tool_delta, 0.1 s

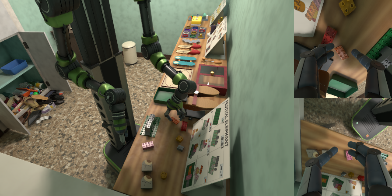R -173 726 522, 0 100 0, -13 0 99, 24, tips 0 -21 145, 12 20 146, -12 20 147. L 110 793 699, 6 100 -1, -99 6 -11, 43, tips 0 30 146, 12 -30 147, -12 -30 147. Base. Camera 869, -5 66 75, 100 8 0

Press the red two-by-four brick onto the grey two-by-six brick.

R500500500500500500501t500500500i500499500m500500500 L511462513501500534501t500500500i500500500m500500500 B500500500
